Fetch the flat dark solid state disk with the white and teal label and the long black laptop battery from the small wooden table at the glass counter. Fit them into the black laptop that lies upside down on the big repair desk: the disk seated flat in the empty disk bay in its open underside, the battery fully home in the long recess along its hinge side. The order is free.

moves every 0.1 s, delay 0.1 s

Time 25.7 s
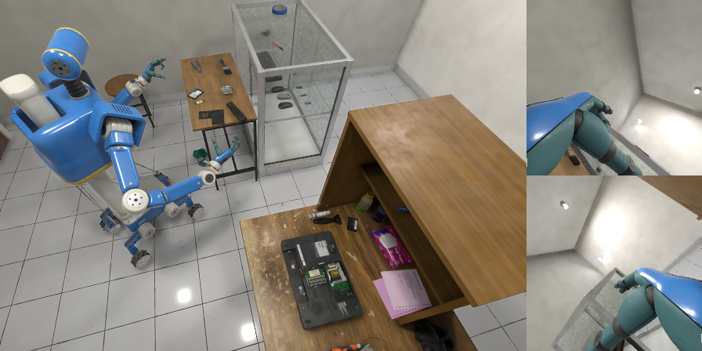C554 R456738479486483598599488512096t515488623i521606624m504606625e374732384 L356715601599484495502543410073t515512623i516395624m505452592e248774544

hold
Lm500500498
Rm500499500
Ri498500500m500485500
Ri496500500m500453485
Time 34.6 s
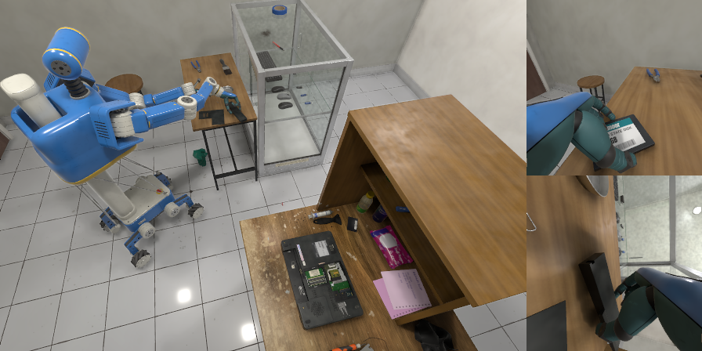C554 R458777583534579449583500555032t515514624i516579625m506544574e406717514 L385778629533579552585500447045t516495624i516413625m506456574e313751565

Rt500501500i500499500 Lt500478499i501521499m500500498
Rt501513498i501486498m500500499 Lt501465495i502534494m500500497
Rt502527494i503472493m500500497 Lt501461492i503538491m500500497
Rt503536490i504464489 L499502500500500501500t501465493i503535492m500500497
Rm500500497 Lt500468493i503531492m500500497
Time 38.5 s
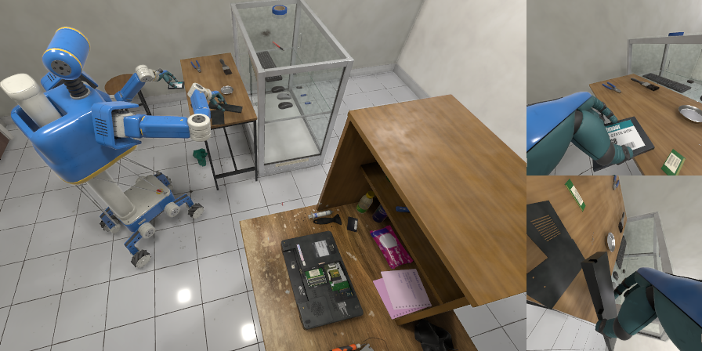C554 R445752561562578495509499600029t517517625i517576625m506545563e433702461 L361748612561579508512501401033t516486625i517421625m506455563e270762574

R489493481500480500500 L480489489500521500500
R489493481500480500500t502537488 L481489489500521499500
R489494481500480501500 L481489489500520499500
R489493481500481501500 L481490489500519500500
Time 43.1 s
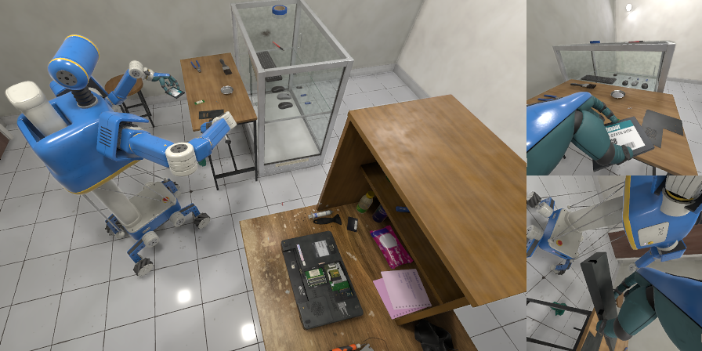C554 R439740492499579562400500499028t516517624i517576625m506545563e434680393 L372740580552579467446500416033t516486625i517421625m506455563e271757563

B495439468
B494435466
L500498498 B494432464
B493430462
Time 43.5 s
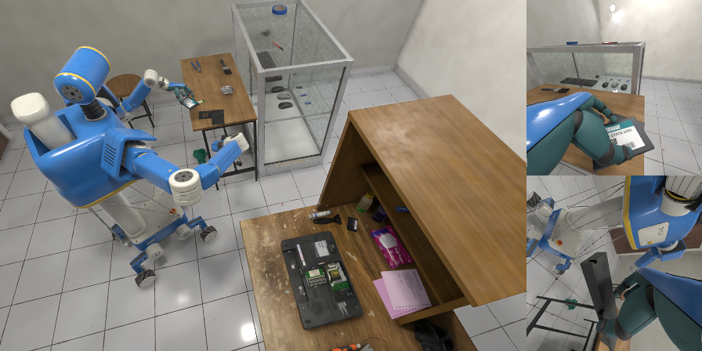C554 R458740461505579561400500509028t516517624i517576625m506545563e443680362 L399740554549579462439500421033t516486625i517421625m506455563e297757547

B493429462
B493427461
B493427461
B493427461
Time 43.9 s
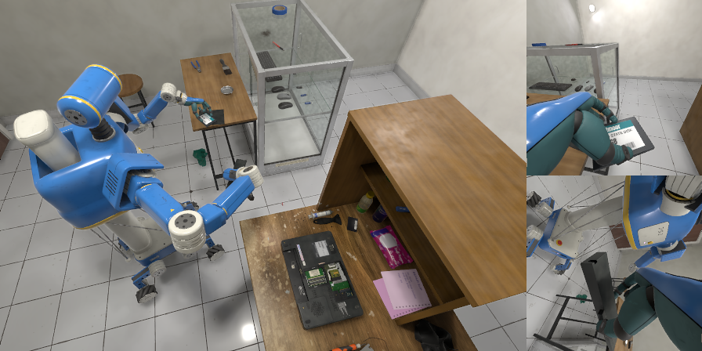C554 R476740419512579561402500520028t516517624i517576625m506545563e451680324 L429740519544579457430500429033t516486625i517421625m506455563e326757524

B493429462
B493429462
B494430463
B494434465
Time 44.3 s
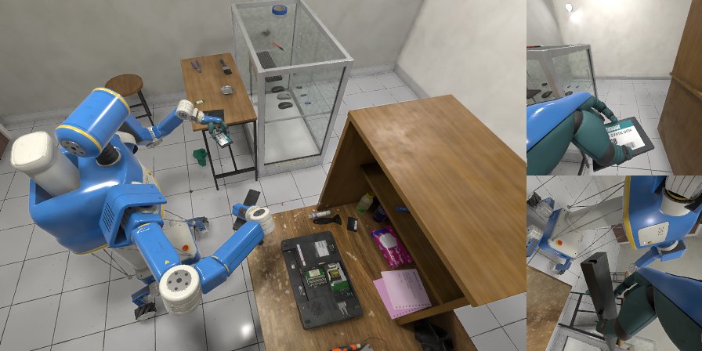C554 R490740376519579559405500531028t516517624i517576625m506545563e453680284 L455740481539579452422500437033t516486625i517421625m506455563e353757497

B494438467
B495441469
B496446472
B496451474
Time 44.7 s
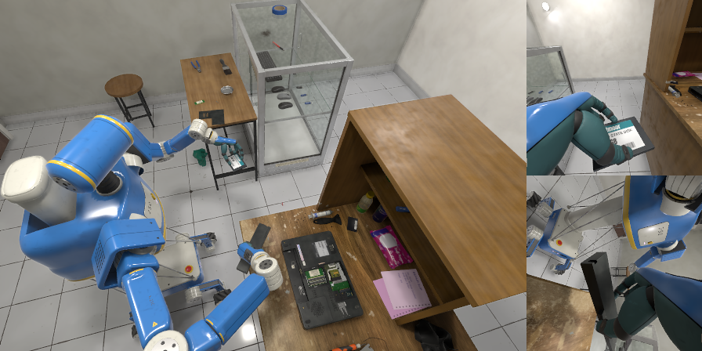C554 R498741336525578557409499541028t516517624i517576625m506545563e452680249 L473740444534579449416500445033t516486625i517421625m506455563e374757471

B496455476
B497461479
B497468482
B498474486
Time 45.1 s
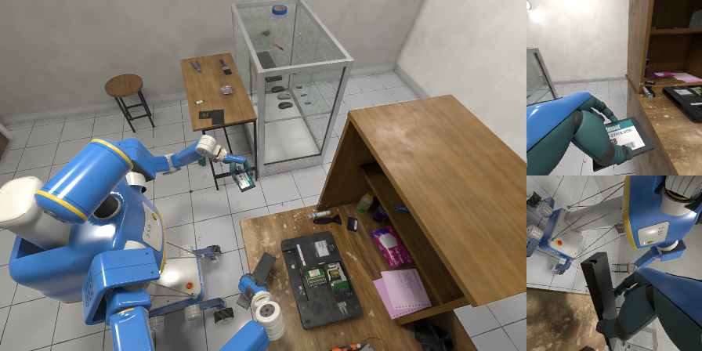C554 R501741308529578555412499547028t516517624i517576625m506545563e449680224 L484740418530579446412500452033t516486625i517421625m506455563e387757452

B499481490
B499487493
hold
B503493503
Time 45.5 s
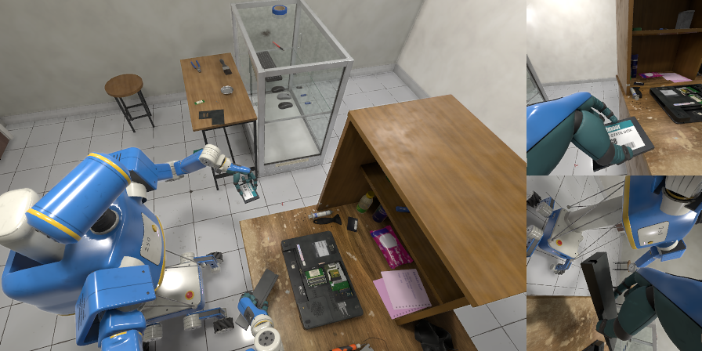C554 R502741295531578554414499550028t516517624i517576625m506545563e447680213 L489740405528579445411500455033t516486625i517421625m506455563e393757443

B508483511
B515469520
B520457527
B523450531
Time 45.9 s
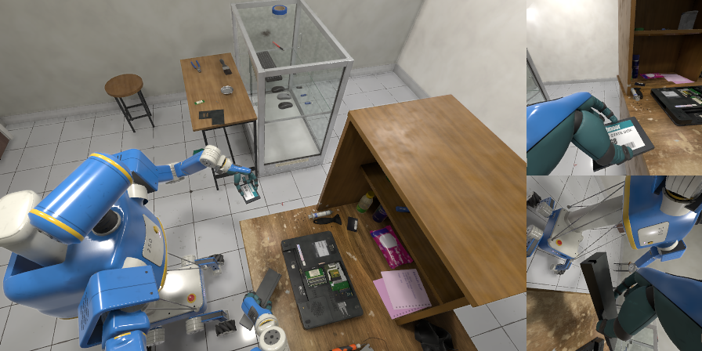C554 R507739296530579554412501548028t516517624i517576625m506545563e456680209 L490741405530578445412500452033t516486625i517421625m506455563e394757437

B524449531
B524452530
B520460526
B514471520
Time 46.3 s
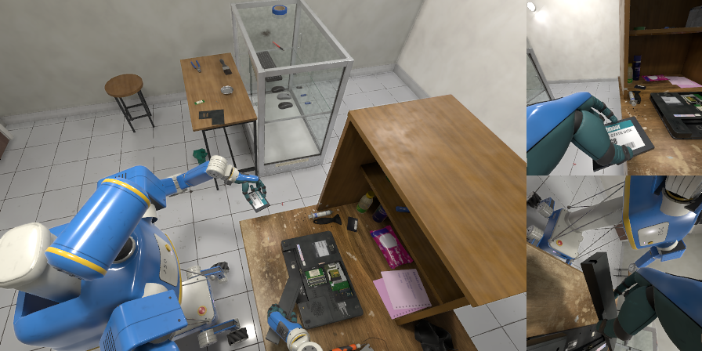C554 R527741287524578557408499539028t516517624i517576625m506545563e482680199 L500740394534579449417500444033t516486625i517421625m506455563e401757420

B507485510
hold
hold
Rt503536489
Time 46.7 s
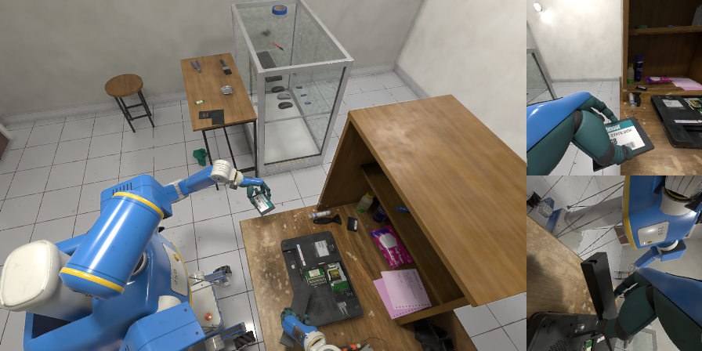C554 R534741286522578558407499536028t516517624i517576625m506545563e493680196 L504740392536579451419500441033t516486625i517421625m506455563e402758414

hold
hold
hold
hold
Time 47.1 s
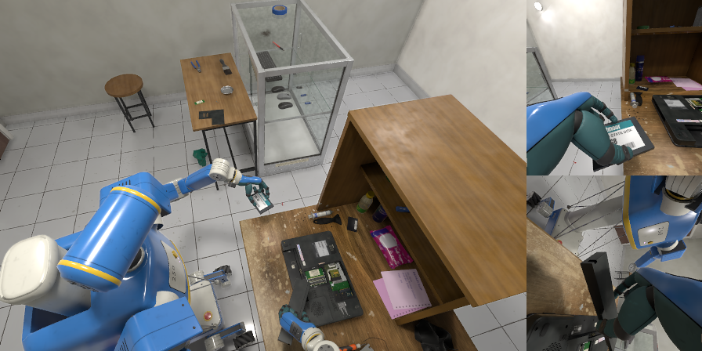C554 R533740287522579558407500536028t517517624i517576625m506545563e492680197 L503741394536579450419500441033t516486625i517421625m506455563e403757414

hold
hold
R499498504500498500500
R500499508500496500500
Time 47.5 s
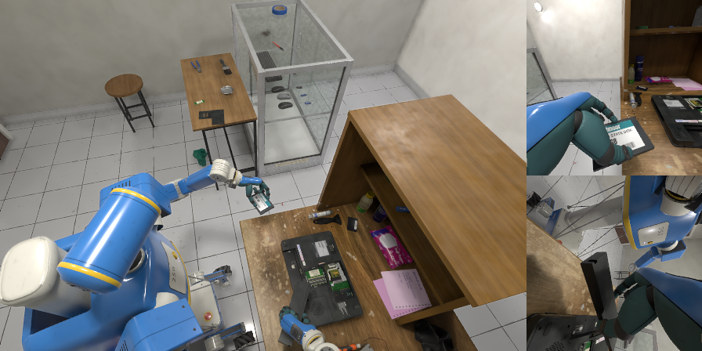C554 R533740286522579558407500536028t517517624i517576625m506545563e492680196 L503740393536579450419500441033t516486625i517421625m506455563e403757414

R501501515499492499500
R502503522498488499500
R504505529498484499500
R505506534498481499500
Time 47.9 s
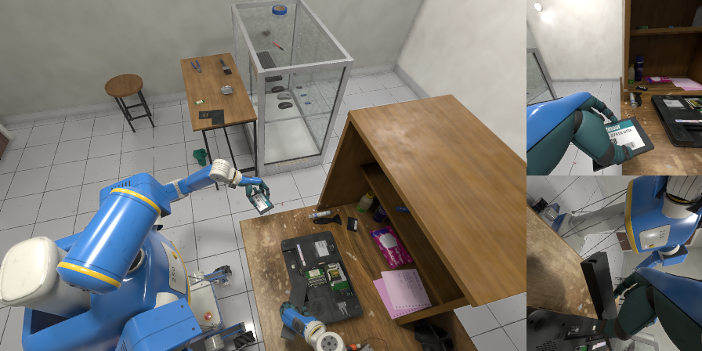C554 R534742292516579559403500526028t517517624i517576625m506545563e499685201 L503740393536579450419500441033t516486625i517421625m506455563e403757414

R504506535498481499500
R504506535498481499500e534517543
R504506534498481499500e530513545
R504506532499483499500
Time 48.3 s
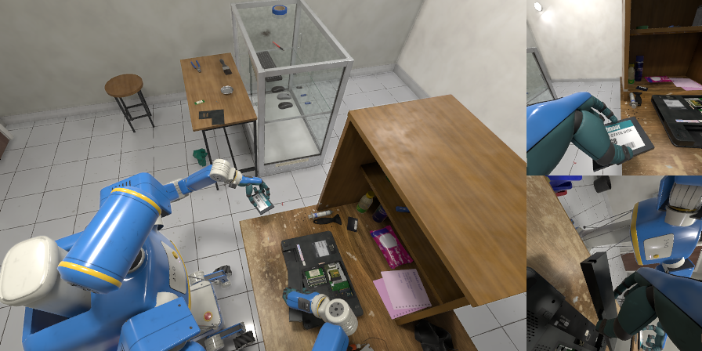C554 R535745306500581559400501498028t517517624i517576625m506545563e513694216 L503740393536579450419500441033t516486625i517421625m506455563e403757414

R503511527499487499500
R503514520499491499500
R502514511
R502509504
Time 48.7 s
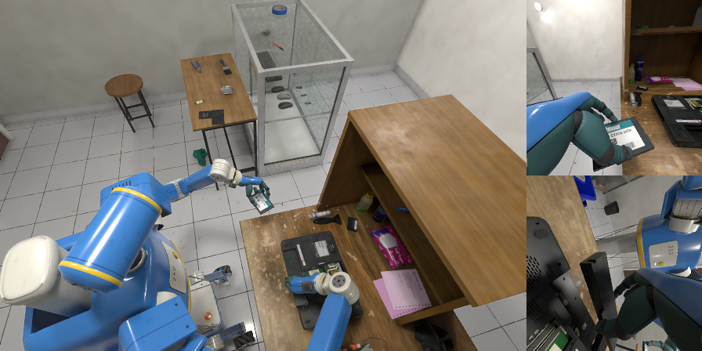C554 R537751318489582556402502478028t517517624i517576625m506545563e521699232 L503740393536579450419500441033t516486625i517421625m506455563e403758414

R500504501
R499500500
hold
R499498499
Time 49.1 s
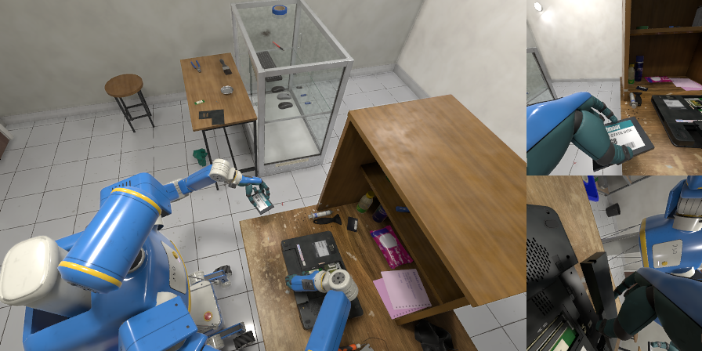C554 R537754319489582556403502477028t517517624i517576625m506545563e522701234 L503740393536579450419500441033t516486625i517421625m506455563e403758414

hold
hold
hold
hold
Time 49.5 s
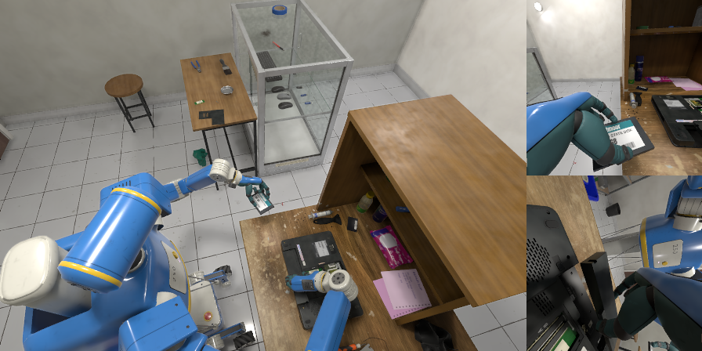C554 R537754319489582556403502478028t517517624i517576625m506545563e522701234 L503740393536579450419500441033t516486625i517421625m506455563e403758414

hold
hold
R499497499
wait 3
R500502500
R501506501
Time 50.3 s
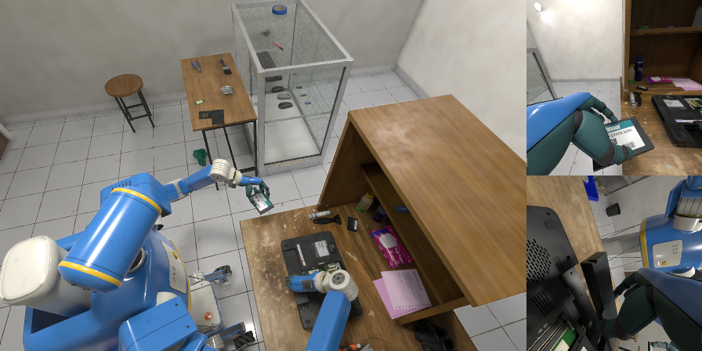C554 R537754319489582556403502478028t517517624i517576625m506545563e522701234 L503740393536579450419500441033t516486625i517421625m506455563e403758414

R501509502
R501509503
R501508503
R502507503
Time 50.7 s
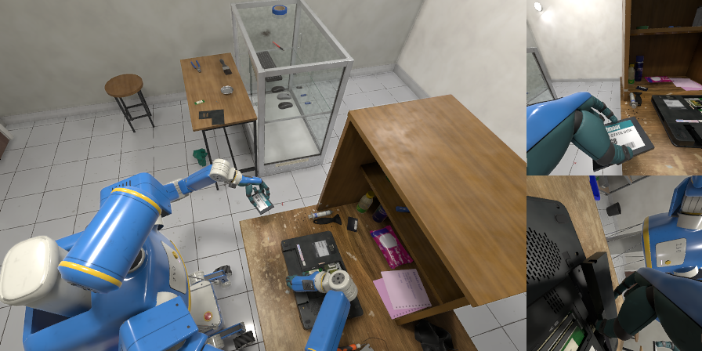C554 R538759320489582556403502478028t517517624i517576625m506545563e522703236 L503740393536579450419500441033t516486625i517421625m506455563e403758414

R503504501e502499506
R504501501e502499506
R503499501500501500500
R503499502501501500500
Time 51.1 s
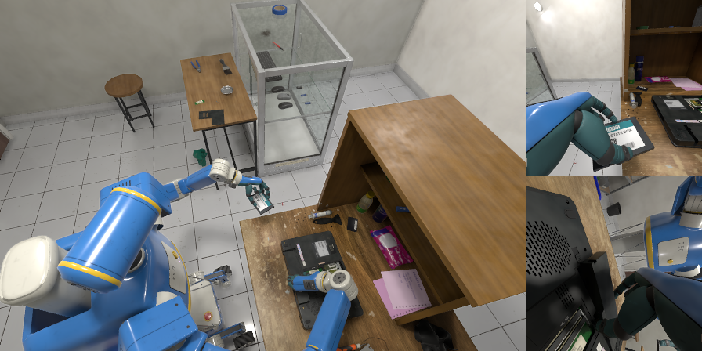C554 R540761321489582556403502477028t517517624i517577625m506545563e523704238 L503740393536579450419500441033t516486625i517421625m506455563e403757414

R503500502
R503500503502500500500
hold
R502499501
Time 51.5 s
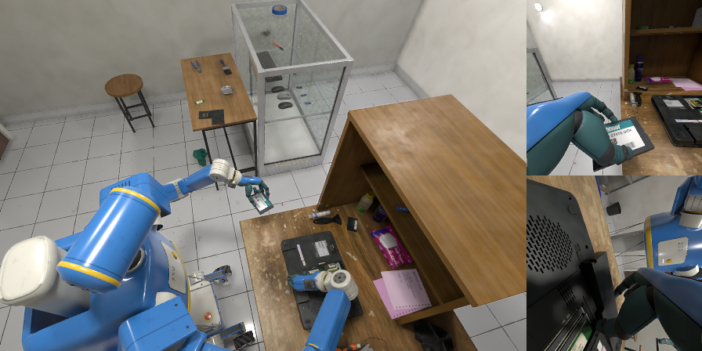C554 R540761322488581557403501477028t517518624i517577625m506545563e523705239 L503740393537579450419500441033t516486625i517421625m506455563e403758414

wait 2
R501499500t501518496i501480496
R500498500500500500500t501500500i500499500
Rt500498500i500502500
R499498500t500496500i500504500
R498498500t499491500i500506500m500499503
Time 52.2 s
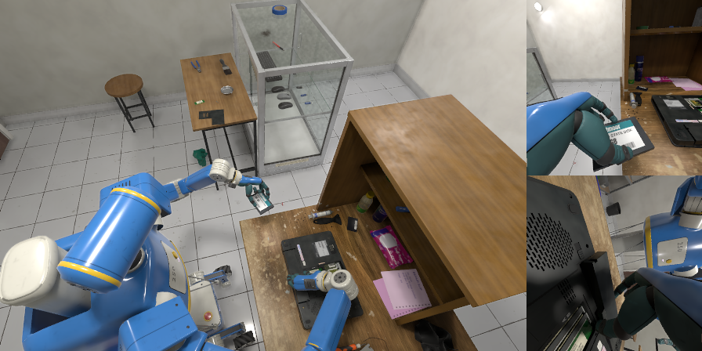C554 R540761322487581557403501477031t517516624i517580626m506545563e523706239 L503740393536579450419500441033t516486625i517421625m506455563e403758414

Rt499493500i499506500m500499506
R499495498t499497500i499502500m500500506
R499490497t499500500i499498500m500500506
R500485495t499501500i499497500m500500505
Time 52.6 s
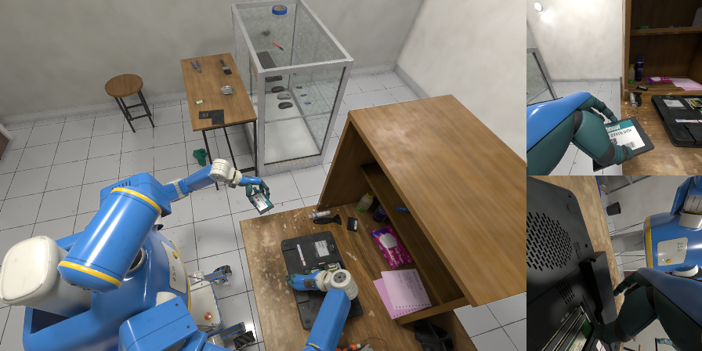C554 R540761322488581558403501477040t516509624i516586626m506544567e523705239 L503740393536579450419500441033t516486625i517421625m506455563e403758414

R500483493t499507500i499495500m500499504
R502486486t500512500i500489500
R503491479i500488500e496493487
R504496473t500510500i500488500e495495485
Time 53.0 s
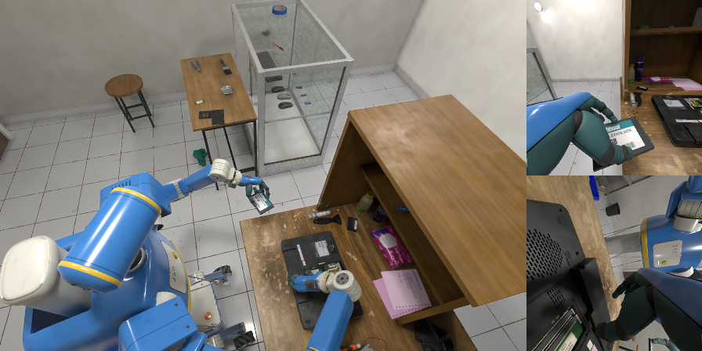C554 R540755319488581557403501477031t515515625i515579626m506543574e522703236 L503740393536579450419500441033t516486625i517421625m506455563e403758414

R504497471500500501500t500509500i500488500e495496486
R505497471t500509500i500494500e495496487
R505498471t500504500i500495500e495496487
R505498471
